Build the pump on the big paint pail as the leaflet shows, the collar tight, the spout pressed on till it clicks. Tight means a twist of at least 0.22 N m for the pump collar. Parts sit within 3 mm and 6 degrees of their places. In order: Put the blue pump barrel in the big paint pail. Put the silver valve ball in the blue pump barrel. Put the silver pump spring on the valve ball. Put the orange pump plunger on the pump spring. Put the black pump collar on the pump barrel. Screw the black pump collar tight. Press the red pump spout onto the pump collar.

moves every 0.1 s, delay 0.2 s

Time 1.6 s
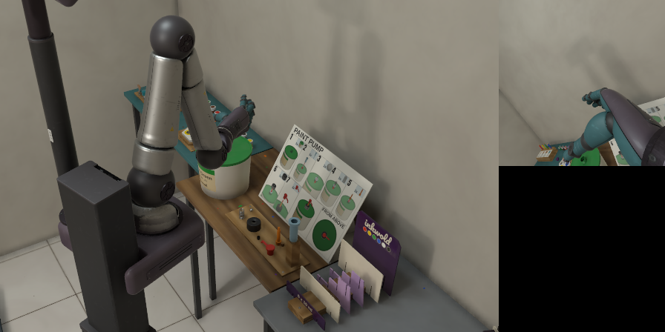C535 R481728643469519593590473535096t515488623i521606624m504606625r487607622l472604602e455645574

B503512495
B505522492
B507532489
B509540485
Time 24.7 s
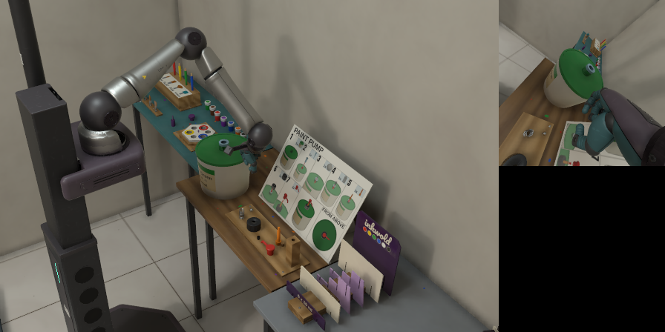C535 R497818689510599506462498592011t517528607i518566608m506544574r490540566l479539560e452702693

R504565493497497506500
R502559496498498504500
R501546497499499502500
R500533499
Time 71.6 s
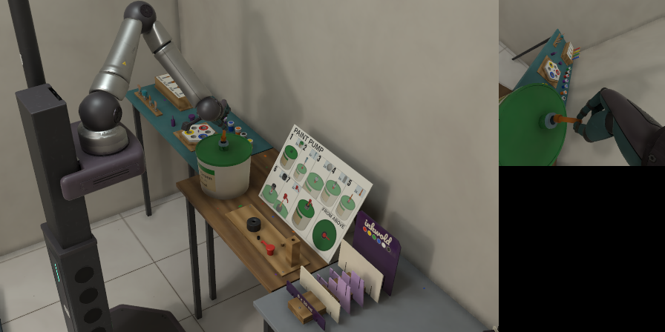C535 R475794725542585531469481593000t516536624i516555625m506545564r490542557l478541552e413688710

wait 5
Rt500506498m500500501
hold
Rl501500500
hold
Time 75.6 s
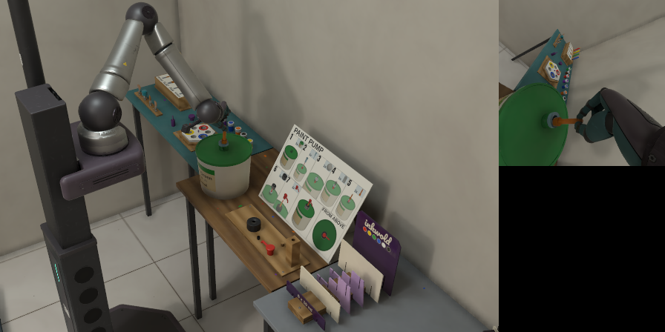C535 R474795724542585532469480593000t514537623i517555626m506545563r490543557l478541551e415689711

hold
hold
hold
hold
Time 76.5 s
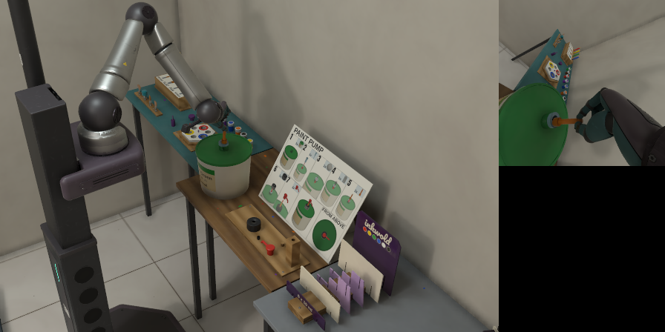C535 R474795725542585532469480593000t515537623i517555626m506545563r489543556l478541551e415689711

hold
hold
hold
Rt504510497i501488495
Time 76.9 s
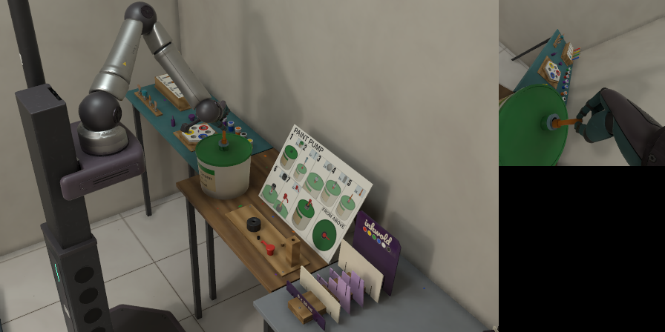C535 R474795725542585532469480593000t514537623i517555626m506545563r489543556l478541551e414688711

hold
hold
R500499499
R499497500
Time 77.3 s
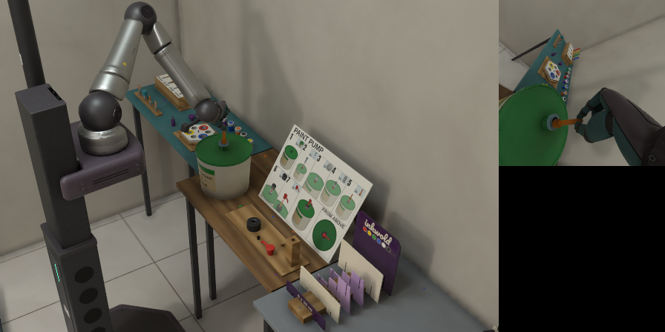C535 R474795725542585532469480593000t514537623i516555625m506545563r489543556l478541551e414688711

R498496502497500498500
R497496503495500497500t504509497i502490496
R497497504494500497500t502509497
R498498503495500497500
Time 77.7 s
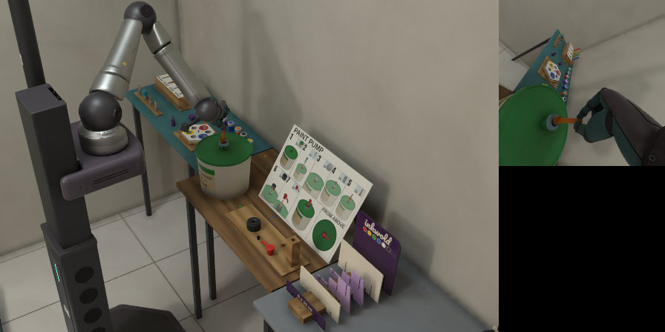C535 R474794726542585530469482593000t516536624i516555625m506545563r489543556l478541551e411687711

Ri501491497
hold
hold
hold
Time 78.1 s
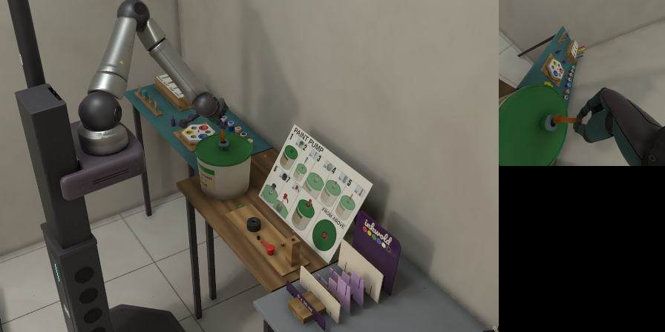C535 R473794727545586526469488594000t517536624i517555625m506545563r489543556l478541551e408686711

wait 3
Rt500509497i502490496
hold
hold
R500500498
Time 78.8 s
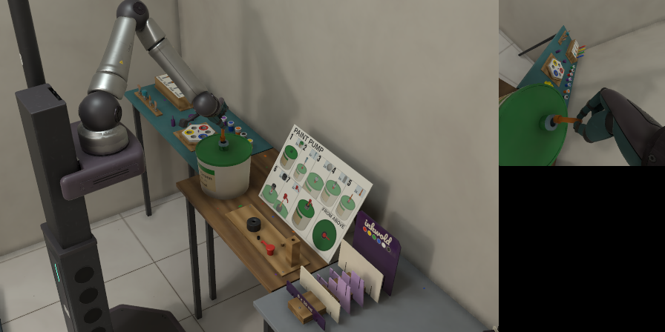C535 R473794727545586526469488594000t517536624i516555625m506545563r489543556l478541551e408686711

hold
R500501497
R500501497e498504503
hold
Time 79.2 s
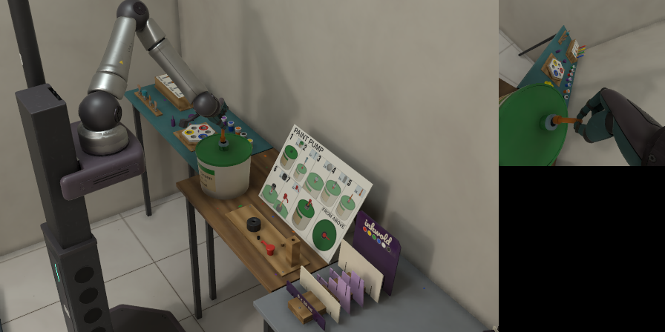C535 R473794727545586526469488594000t516536624i517555625m506545563r489543556l478541551e408686711

hold
hold
hold
hold
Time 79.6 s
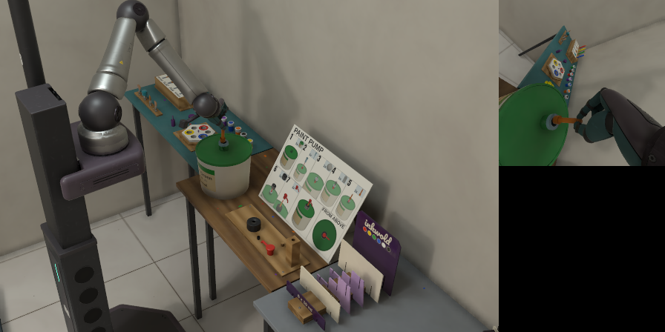C535 R473794727545586526469488594000t516536624i517555625m506545563r489543556l478541551e408687711

hold
hold
R500500498
R501500498
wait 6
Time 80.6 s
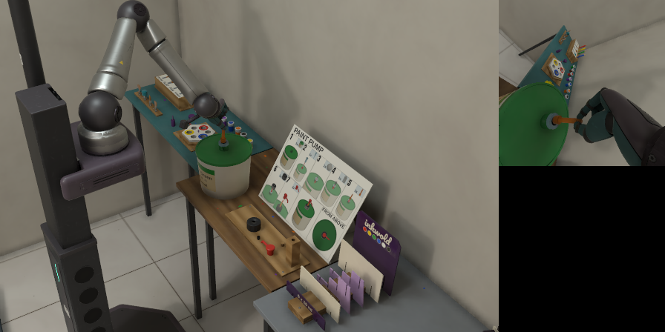C535 R474795727545586526469488594000t516536624i517555625m506545563r489543556l478541551e408687712

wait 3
R500500498
R501500498
R501500497
hold
hold
R500500498
hold
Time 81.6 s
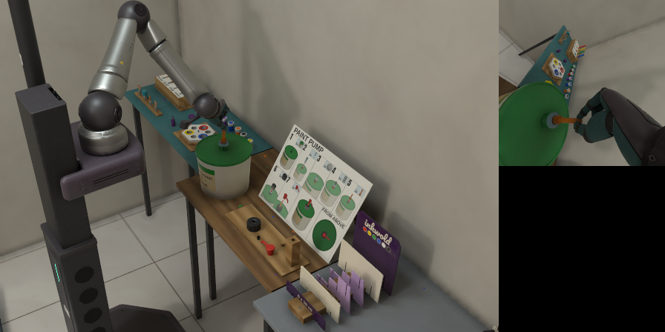C535 R474795726545586526469488594000t516536624i517555625m506545563r489543556l478541551e409688712

R500501499
R500502499
R500503499
hold
Rt500510497i501489496
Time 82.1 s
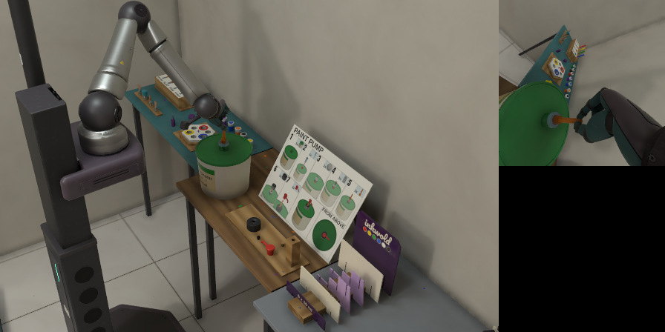C535 R474795726545585526469488594000t516536624i517555625m506545563r489543556l478541551e409688712

R499501498t501511497i502488496
hold
hold
hold
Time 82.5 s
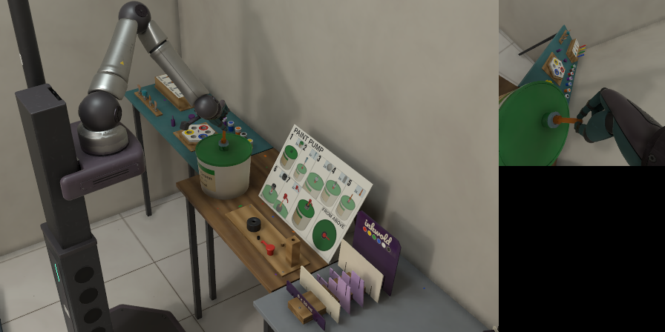C535 R474795726545585526469488594000t515537624i517555626m506545563r489543556l478541551e409688712

R498503499
R498505500
R497507501
R497510501
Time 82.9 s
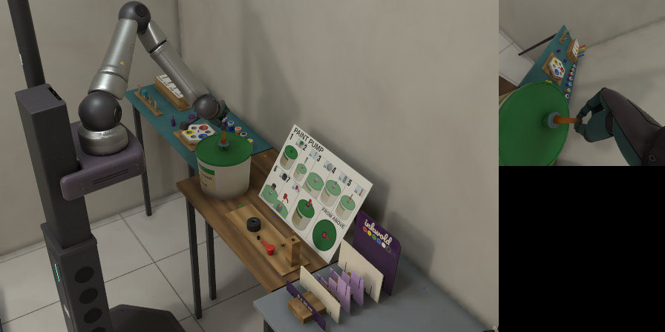C535 R474796726545585526469488594000t515537624i517555626m506545563r489543556l478541551e409688712

R497512500
R498515499
R499514498
R500513498
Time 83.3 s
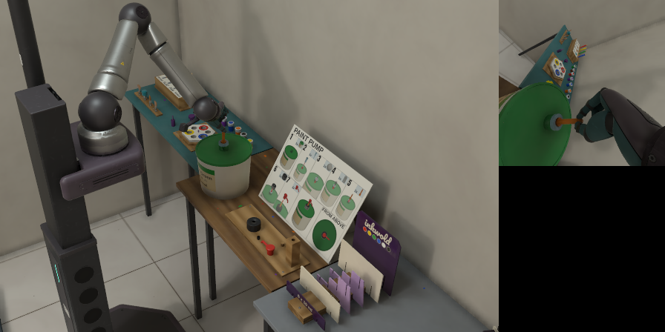C535 R473798727545585526469488594000t514537624i517555626m506545563r489543556l478541551e409690713

R499512498
R499511498t504510496
hold
hold
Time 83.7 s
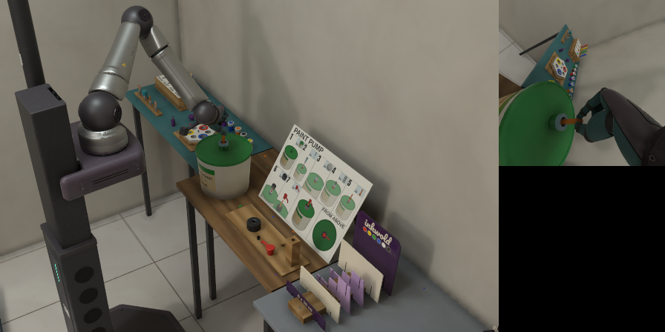C535 R473802727545585526469488594000t514537624i517555626m506545563r489543556l478541551e410693714

hold
hold
hold
hold
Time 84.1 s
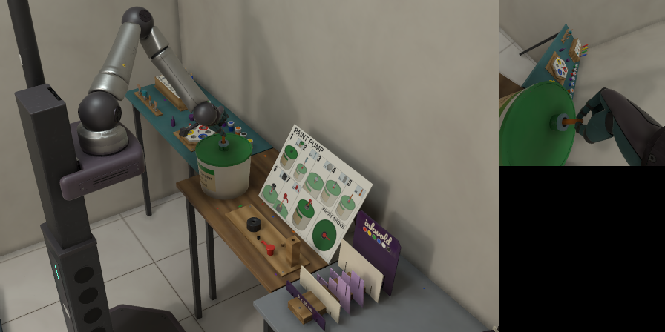C535 R473802727545585526469488594000t514537623i517555626m506545563r489543556l478541551e411694714

Rt505510497
hold
hold
R500503499t503505499i501494498
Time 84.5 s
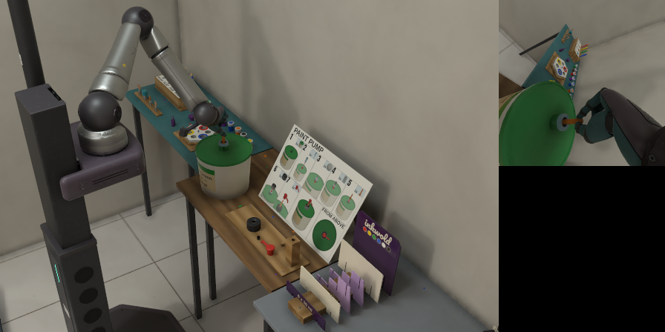C535 R473802727545585526469488594000t514537623i517555626m506545563r489543556l478541551e411694714

R500501499t499500500i500500501
R500500499t500498500i500502500
Rt501496500i500504499
R500499498t502492500i499509498m500500502r500499502l500499501
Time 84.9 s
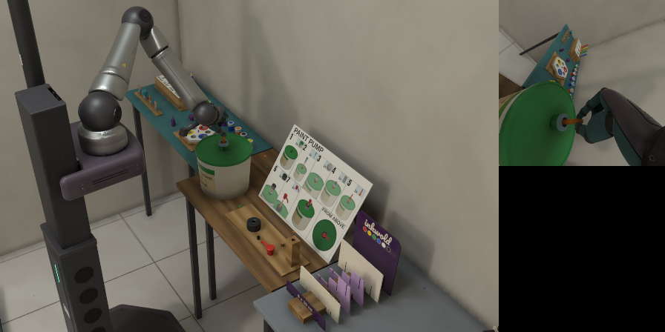C535 R473802727545585526469488594000t513536623i517557627m506545563r489543556l478541551e411693714

R499498498t502491501i498510499m500497504r500499504l500499504
R499494498t501496501i499506500m500499507l500499503
R499488499t500500501i499501501m500500504r500499506l501499505
R500478499m500500503l501499504e490484495
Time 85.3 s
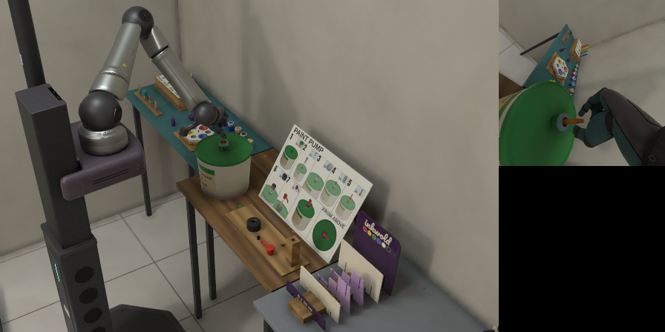C535 R473802727545586526469488594012t515527624i516566625m506543566r490542559l478540554e411693714

R500471499t500501500m500500502r500499505l501499504
R499472498m500500502r500500502
R500478498m500500502r500500502
R500486498m500500502
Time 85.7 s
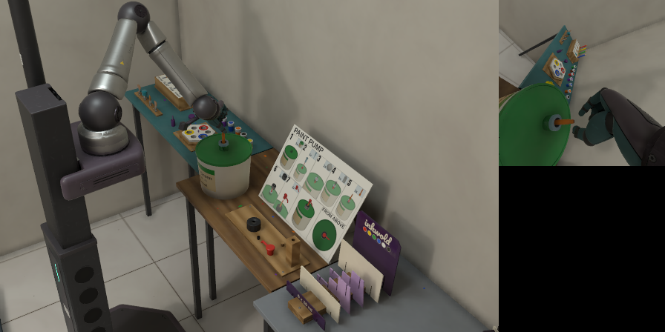C535 R473795727545585526468488594011t515528624i515566626m506543570r490540565l478539559e408689712

Rm500500502
Rm500500502
hold
Rm500501502
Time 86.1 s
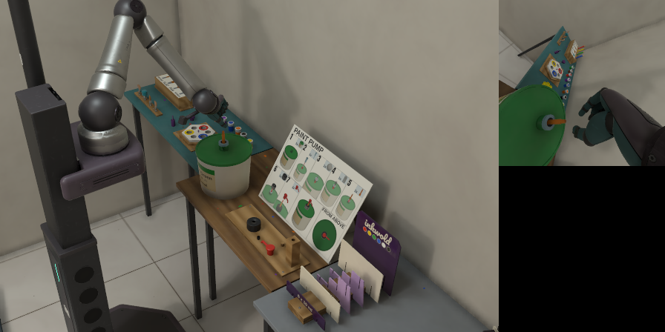C535 R473791727545585526469488594011t515528624i515566626m507543572r490540566l479539559e406684710

hold
Rt500499500i500502500
Rt500490502i500512502m499501512
Rt500476502i502524502m498510532
Rt500466499i506532499m498538546
Rt500470497i506526497m498557537
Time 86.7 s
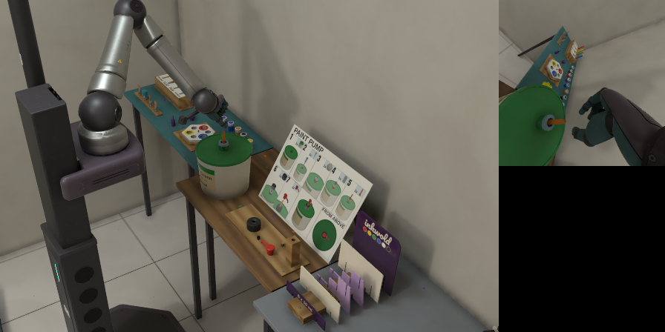C535 R473791727545586526469488594021t515523626i515574627m506543582r490540566l479539559e406684710

Ri506516497m502544518
Rm502528502
hold
hold
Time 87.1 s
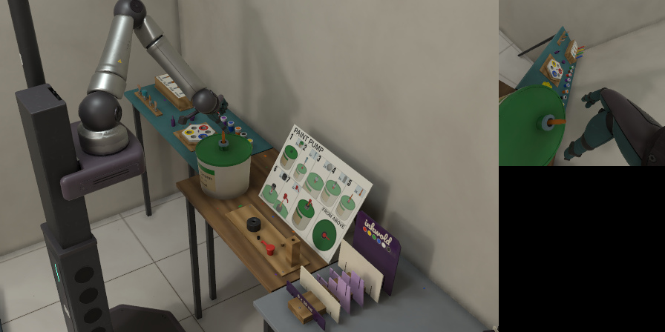C535 R473791727545586526469488594096t515489623i522604625m505598627r490540566l479539559e406684710

hold
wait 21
R500494499t500513501i500488501m500492500
R500489498t500516501i500484501m500488500
R502484493t500514501i500486501m500488500
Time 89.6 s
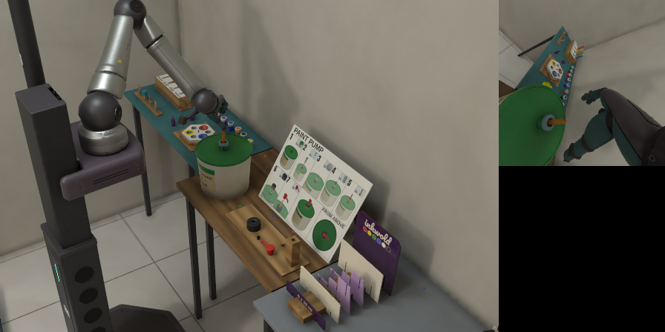C535 R473791727545586526469488594096t515489623i523605624m506606625r490540566l479539559e406684710

R505485486499500501500t500511500i500489500m500488500
R511496473498498503500t500506500i500495500m500489500
R517509463497495505500t500505500i500496500m500495500e535514500
R522523453495492507500t500501500i501500500m501500500
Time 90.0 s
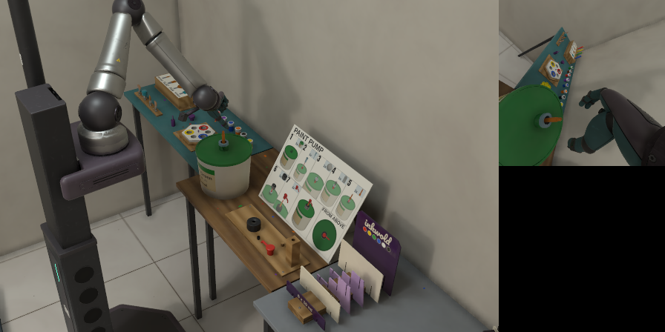C535 R474787723544586525468489594063t515508624i523585625m506587625r490540566l479539559e407680708

R525532448493489509500t500505500i500497500m500499500r500500499
R525538446492488511500t500499500i500501500m500499500r501500500
R525541445492488511500t500504500i500498500m500496500r500500499e563547492
R524543446492488511500t500499500i501500500m500498500r500500501e559551489
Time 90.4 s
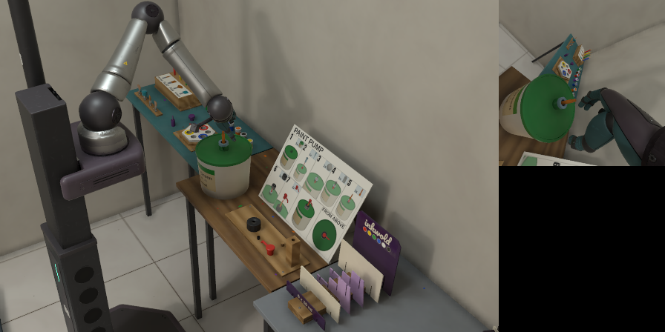C535 R481796708533591523459492591058t515511624i524583625m506586625r490540566l479539559e425690707

R523544447491488510500i500499500
R523545449491488510500
R522546450490488510500
R522547451490489509500
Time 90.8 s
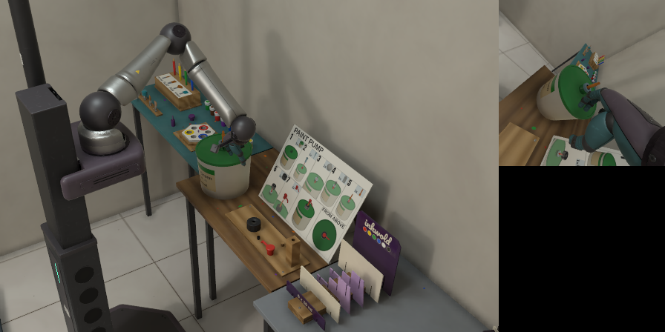C535 R489810691519597518448495585057t515511624i524583626m506584625r490540566l479539559e444707703

R521548452490489509500
R521550454489488508500
R520551457490488508500e526556471
R516549463491491506500e520553473
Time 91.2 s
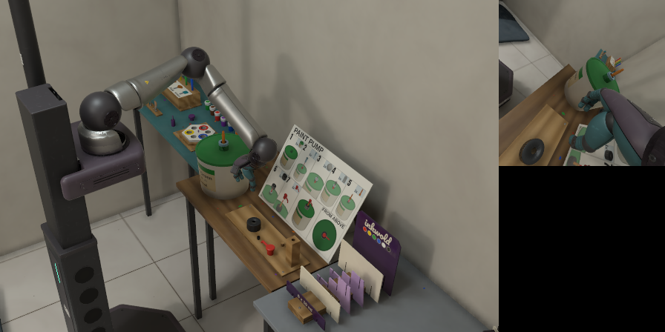C535 R495826675507599508437498578058t515511624i524583626m506584625r490540567l479539559e456724694

R512545470494493504500
R507536481
R504526490
R501514496
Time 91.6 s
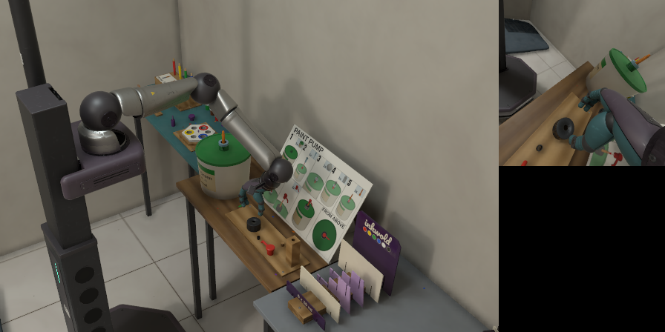C535 R500842664500600500430500572058t515511624i524583626m506584625r490540567l479539559e462740686

hold
hold
hold
R499500500
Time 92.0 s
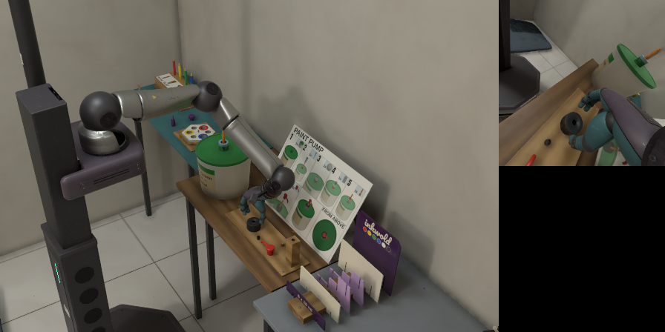C535 R500845663500600500430500572058t515511624i524583626m506584625r490540567l479539559e463742684

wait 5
R499500500
hold
hold
R499503499
R499507499499500501500
R499513499
R499517499
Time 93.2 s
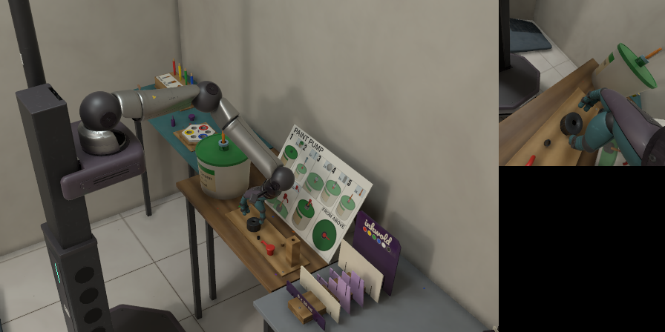C535 R500846663501600500430500572058t515511624i524583626m506584625r490540567l479539559e463742684

R499517500
R500514500
R500508499
hold
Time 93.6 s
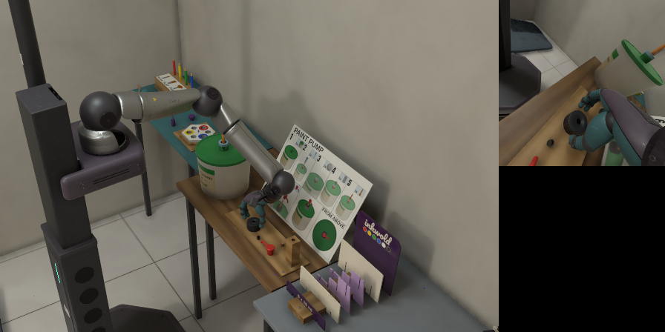C535 R500851663499600499430500572058t515511624i524583626m506584625r490540567l479539559e463746682

R499501499
hold
hold
hold
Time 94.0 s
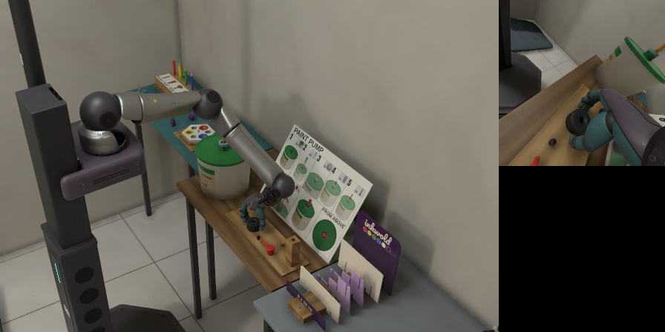C535 R500853663500600499430500572058t515511624i524583626m506584625r490540567l479539559e464747681

Rt500505500i500495500m500495500
hold
Ri500495500m500495500
Rt500504500i500495500m500495500
Rt500504500i500495500m500495500
Rt500504500i500495500m500495500
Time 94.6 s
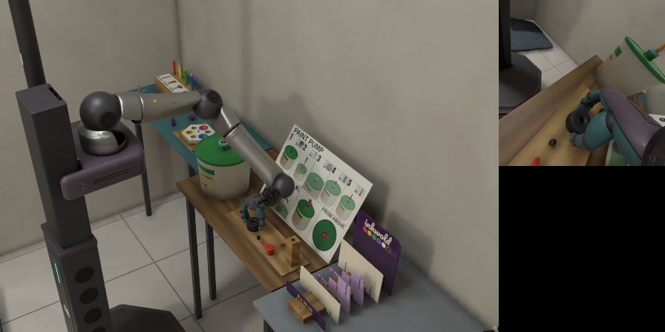C535 R500853663500600499430500572048t515515624i524578626m506579626r490540567l479539559e463748681

Rt501500500i500499500m500499500
Rt501507499i500497499m500497499r500500499
Rt501515498i499494499m500494498r500500497l501500498
Rt501520496i499491498m500492497
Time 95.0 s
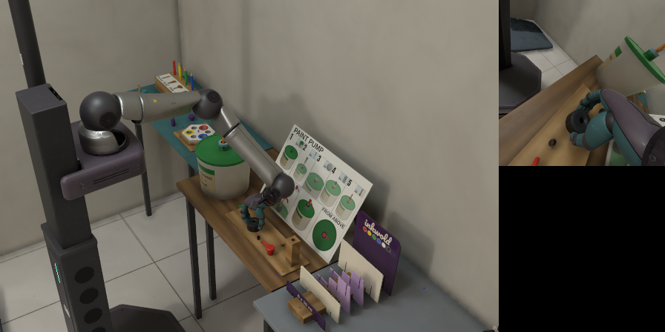C535 R500853663500600499430500572044t515516625i524575626m506575626r490540566l479539559e463747681

R499496499r500500497l501500497
R499491499t501519496i499489498m500490497r500500497
R499481501500499500500r500500497l501500497
R498468505500496500500r500500497
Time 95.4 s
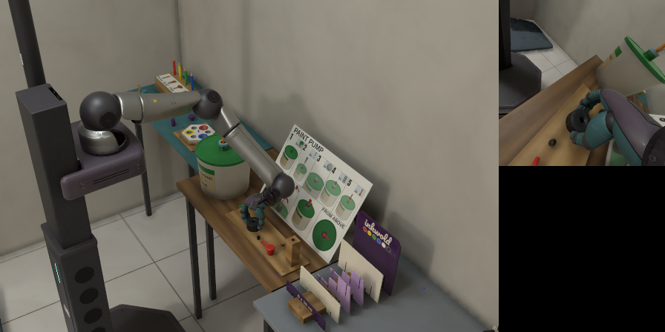C535 R500853663500600499430500572041t515518624i524574625m506574625r490540564l479539557e463747681

R495455512500488500500
R490446522500478500500r500501497l500500498
R486443531500469500500
R483443538500463500500
